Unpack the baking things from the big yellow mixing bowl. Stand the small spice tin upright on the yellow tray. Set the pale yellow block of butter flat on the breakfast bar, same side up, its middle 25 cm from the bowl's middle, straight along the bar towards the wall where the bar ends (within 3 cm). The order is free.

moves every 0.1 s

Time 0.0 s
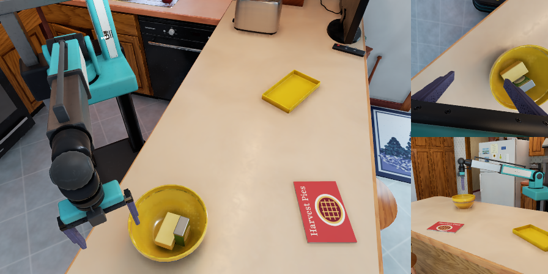C548 R439678326500600500588500547128e429613348

hold
R505499502500499500500
R513499505499497499492
R521498507498492498500
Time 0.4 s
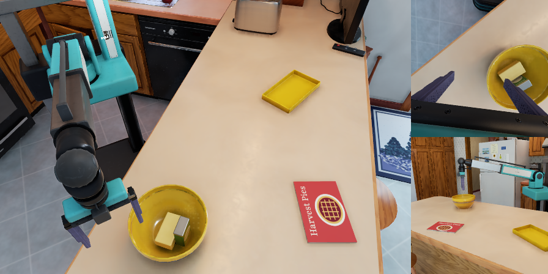C548 R443677328501600499587500550126e431613350

R526497509497486496478
R528497510496483495500
R529498510495482495486
R529498509495482495500
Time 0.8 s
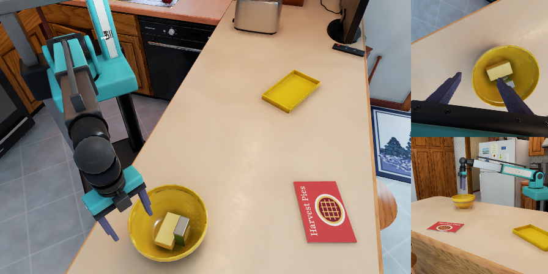C548 R454676332508600494572498570092e436612356

R529499509496481494486
R529499509496481494500
R529500510496482494500
R530502510496482495500
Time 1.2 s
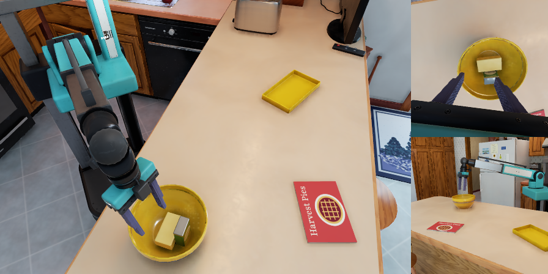C548 R466676336518598492550497586078e441613362

R529503509496482495500
R530507508496484495500
R531511509497487496497
R527514508498492497500
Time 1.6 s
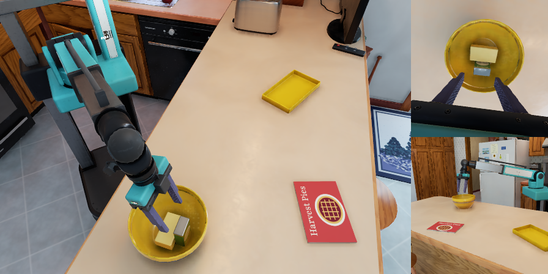C548 R477679339525597492532499595078e447617366

R518515503
R508512501
R503506500500500500500
hold
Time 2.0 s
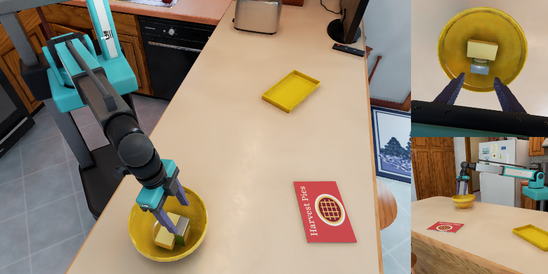C548 R482684340526596492529500596075e450621367

hold
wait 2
R498505500
R496512500
R496522500
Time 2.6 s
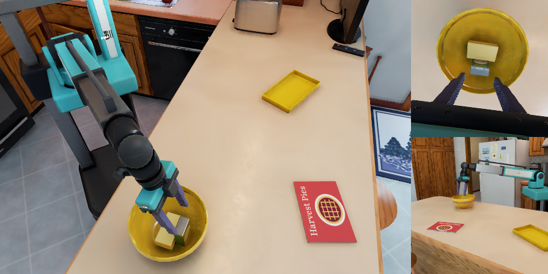C548 R481686340526596492529500596075e450623367

R497528500
R501530500
R504528499
R505522498
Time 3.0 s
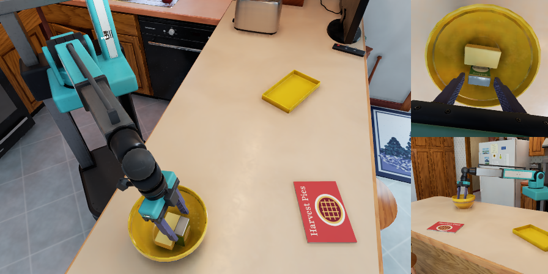C548 R481696340526596492529500596075e450633367

R504516498
R504512499
R503510499
R502506499
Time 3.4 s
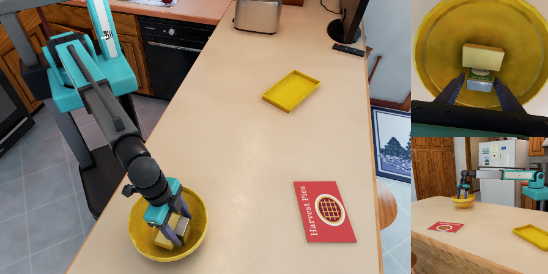C548 R483703340526596492529500596075e451638366

hold
hold
R500500500500500500497
hold
hold
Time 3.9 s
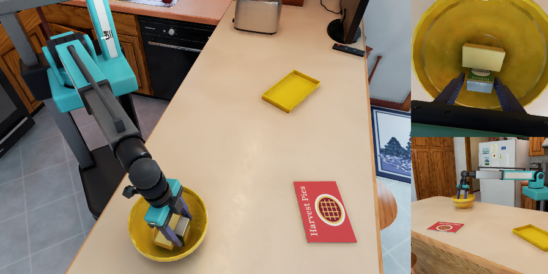C548 R483704340526596492529500596074e451639366

hold
R500499500500500500497
hold
R500500500500500500497
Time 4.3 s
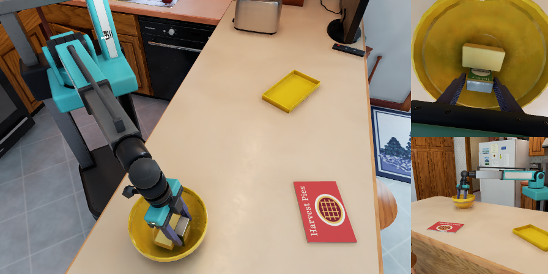C548 R483704340526596492529500596066e451639366

hold
R500500500500500500497
hold
R499500500500500500497
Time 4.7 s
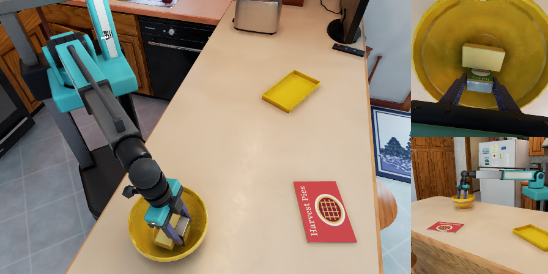C548 R483704340526596492529500596060e451639366

hold
R500500500500500500497
hold
R500500500500500500497
hold
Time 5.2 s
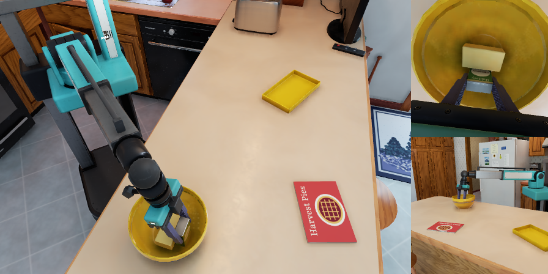C548 R483704340526596492529500596057e451639366

hold
hold
R500492500
R500482500
R500469500
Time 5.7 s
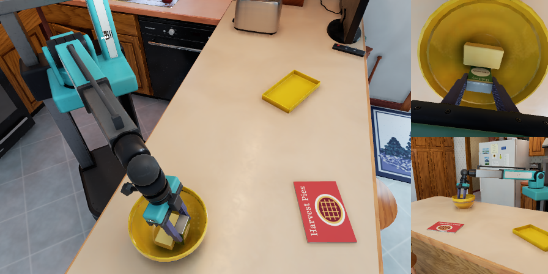C548 R483701340526596492529500596057e451636366

R501460501
R503451504
R506447509
R514453521
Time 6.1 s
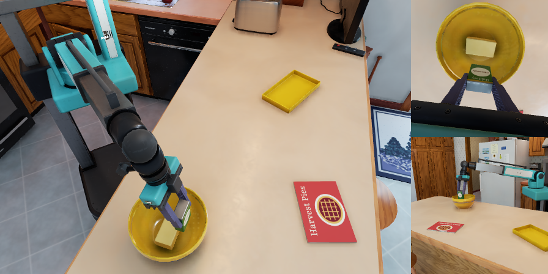C548 R484682341526596492529500596057e452619367

R522464533
R529480542
R531490546500499500500
R532498548
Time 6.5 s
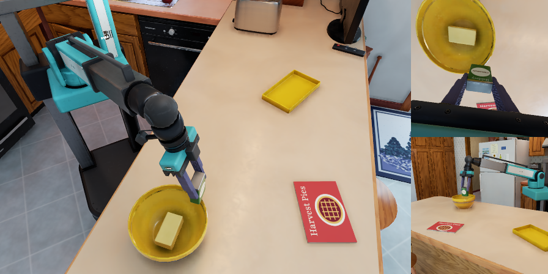C548 R497671360526596492529500596057e461610382

R532500548
R533501548
R533501548500499499500
R533501548
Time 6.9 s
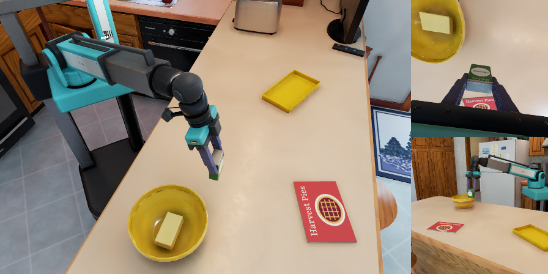C548 R510672381526596492528501596057e472611400

R532501548501499500500
R532501548501499500500
R533501548
R533500549500499499500
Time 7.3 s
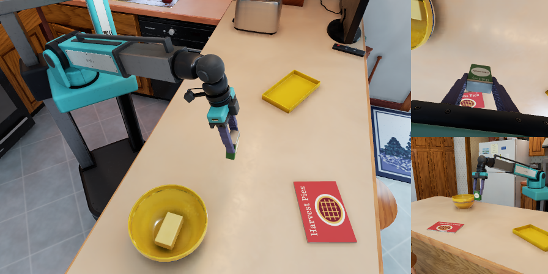C548 R523672401526596492527500596057e483611418

R533500548
R532501548501499500500
R532501548501498500500
R532501549
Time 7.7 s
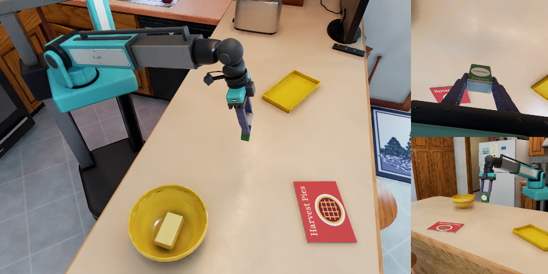C548 R536673422527596493525500597057e495612435

R532501549
R533501548
R533501547500499500500
R533501548
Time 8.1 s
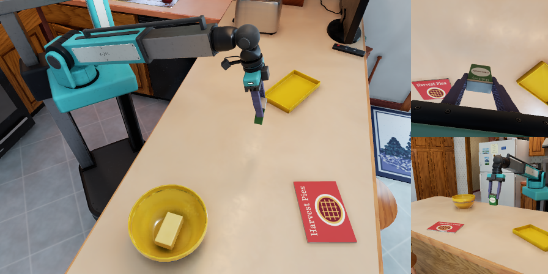C548 R550673442526596493525501597057e507612452

R532501548
R532501548501499499500
R532500548501498499500
R533500548
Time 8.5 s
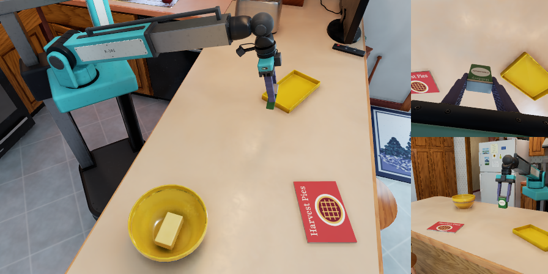C548 R561674460527596494523500597057e519612470

R533500548500499500500
R532501548
R532501548
R532502548501499500500
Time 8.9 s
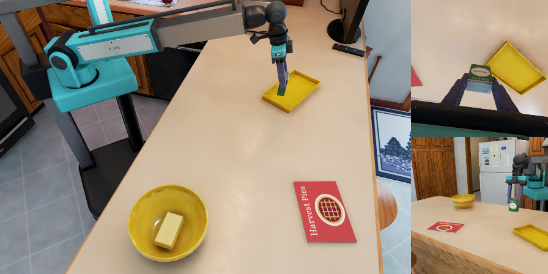C548 R576674483527596494523500597057e532612487

R533503548
R532506548500499499500
R532510547500499499500
R530518545
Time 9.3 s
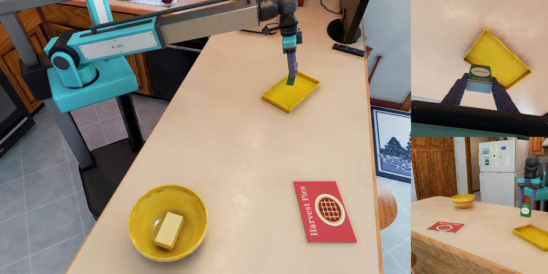C548 R588677501527596494521500598057e545614505

R528525541
R522533532
R515536522
R507531511
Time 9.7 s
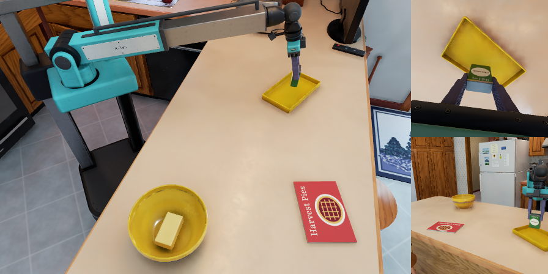C548 R597691515527596494521500598057e554626517

R503521505
R500511501500499500500
hold
hold
hold
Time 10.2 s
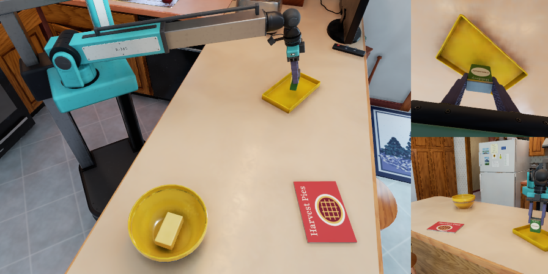C548 R598696516527596494521500598057e554631518

hold
R500508500
R500516500
R500519500
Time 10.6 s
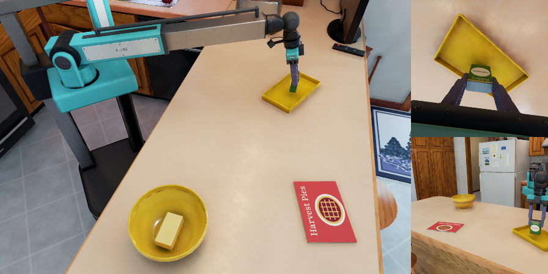C548 R598699516527596494521500598057e554634518

R500517500
R500513500
R500509500
R500505500
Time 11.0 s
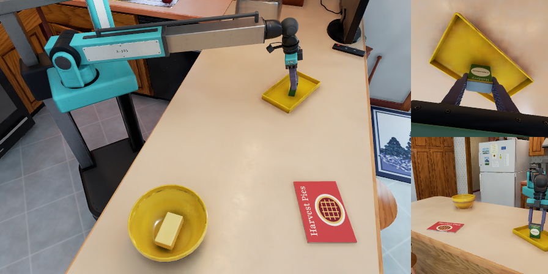C548 R598705516527596494521500598057e554639518

hold
hold
R500501500500500500518
hold
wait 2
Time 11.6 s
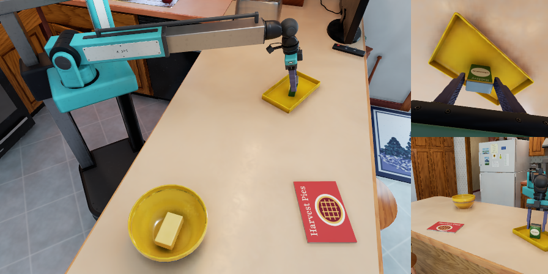C548 R598705516527596494521500598075e554639518

hold
hold
R500498499
R498491500
R495482501
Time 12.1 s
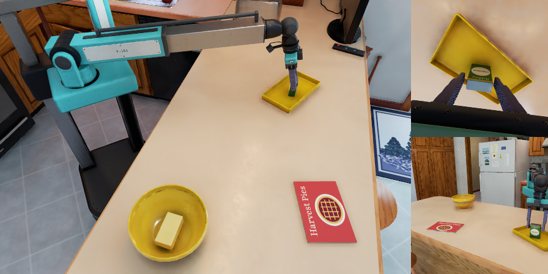C548 R597703516527596494521500598075e554638518

R491469502
R487459500
R479456490500501500500
R473460479501503500500
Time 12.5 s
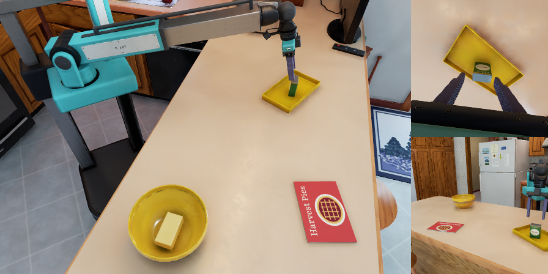C548 R590687514527596494522500598075e548625517

R468471467501505501500
R466481459501508501500
R466490455502511501500
R466496453502513501500
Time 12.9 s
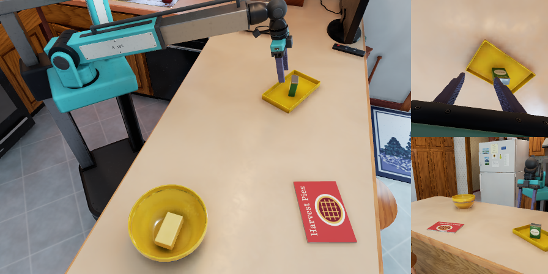C548 R577680497525596493534498594075e536617504

R466499452502514502500
R466499452502515502500
R466499452503515502500
R467499452503515502500
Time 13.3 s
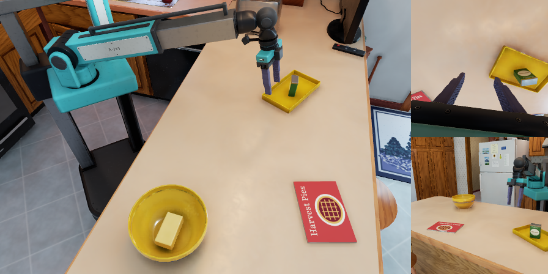C548 R563679476522597492553495585075e525616487

R467499452502515502500
R466499452502516502500
R466499452502516502500
R466499452502515502500
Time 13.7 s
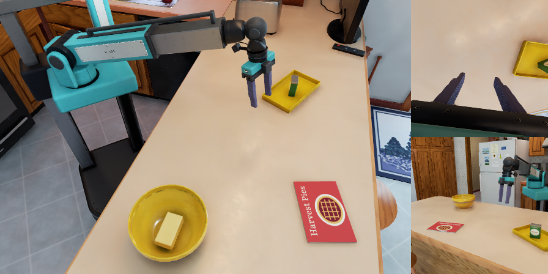C548 R551679459518598491569494572075e514616470

R467499452502515502500
R467499453502515502500
R466499453502515502500
R466499453502515502500
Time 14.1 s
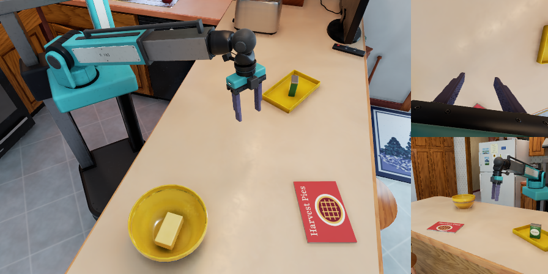C548 R535678436513599491584493553075e504615453

R466499452502515502500
R467499453502515502500
R467499453502515501500
R467499453502515501500
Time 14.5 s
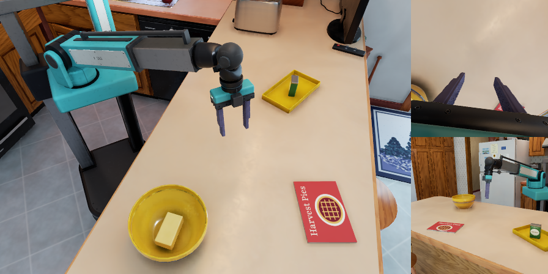C548 R522678416510599493594493533075e495614435

R466499453502515502500
R466499453502516502500
R466499453502516502500
R466499453502515502500
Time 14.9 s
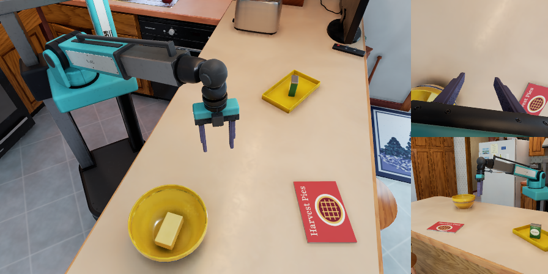C548 R509678399506600494599495514075e485614417

R467499453502515502500
R467499453502515502500
R467499453502515502500
R467499453502515502500
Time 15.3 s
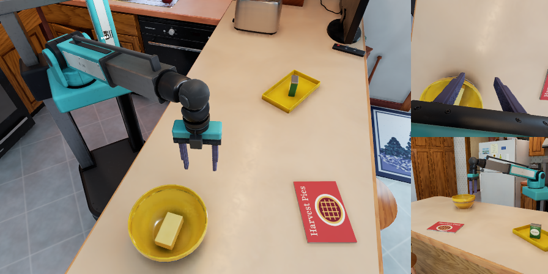C548 R494677376502600497599497489075e476613397

R467499453502514502500
R466499453502512501500
R466501453501509501500
R468504454500506501500
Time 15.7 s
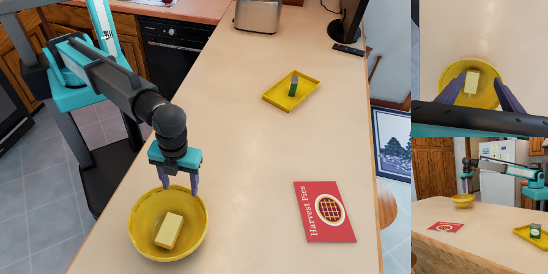C548 R482677359501600500597499474075e466613378

R472510458500504501500
R476515464
R484517477
R492516489
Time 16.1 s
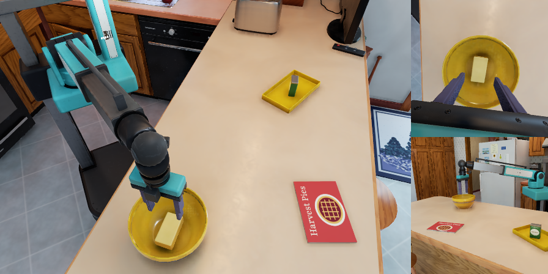C548 R472683344500600500596500471075e458617364

R498510497
hold
R500500500
hold
hold
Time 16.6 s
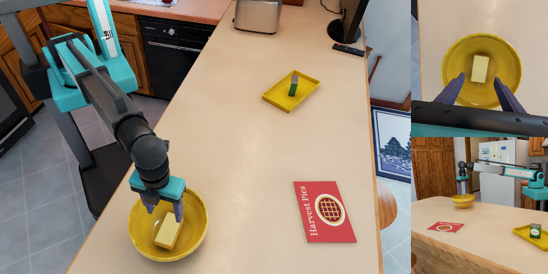C548 R472685343500600500596500471075e458620363

R500508500
R500517500
R500529501
R500537501
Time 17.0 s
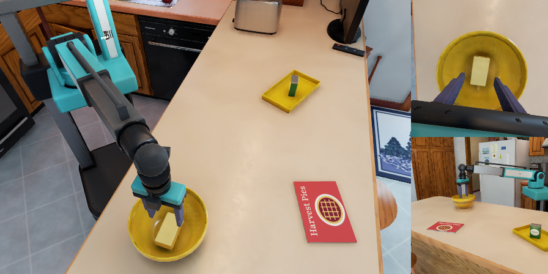C548 R472692343500600500596500471075e458625364

R500541500
R500539500
R500532500
R500524500
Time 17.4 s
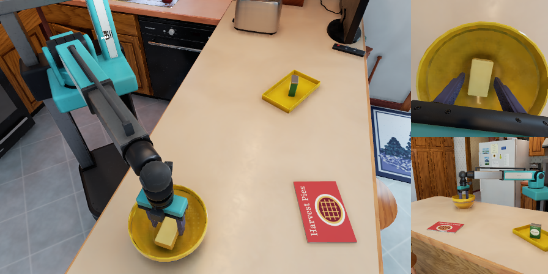C548 R472709343500600500596500471075e457639364

R500517500
R500514500
R500508500
hold
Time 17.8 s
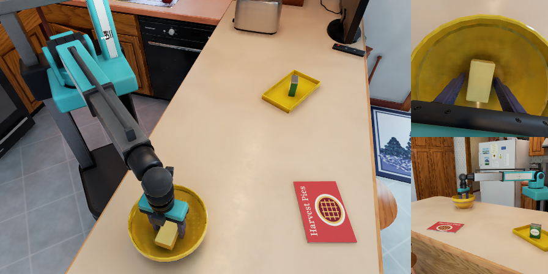C548 R472714343500600500596500471075e457645364

hold
R500499500500500500497
R500499500500500500496
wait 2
R500500500500500500497
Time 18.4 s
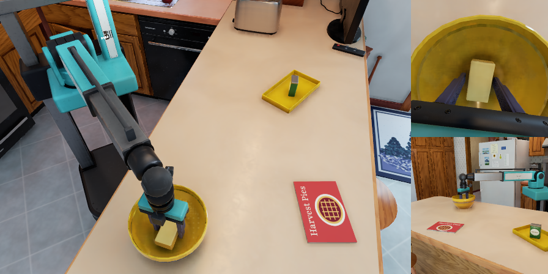C548 R471713343500600500596500471071e457644364

hold
R500500500500500500497
hold
R500500500500500500497
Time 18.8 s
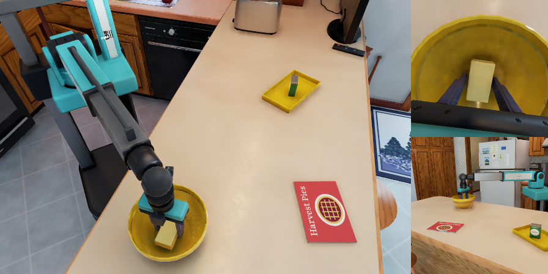C548 R471714343500600500596500471065e457644364

hold
R500500500500500500497
hold
R500500500500500500497
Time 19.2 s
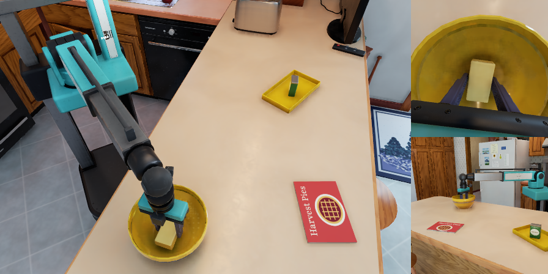C548 R471714343500600500596500471059e457644364

hold
R500500500500500500497
hold
hold
R500500500500500500497
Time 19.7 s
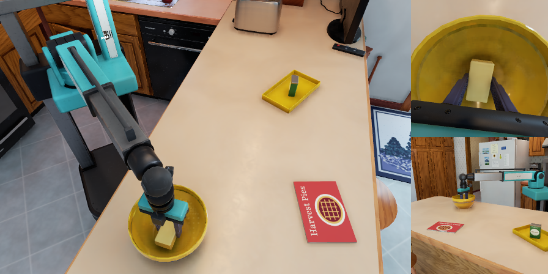C548 R472714343500600500596500471054e457645364

hold
hold
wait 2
R500492500
R500483501
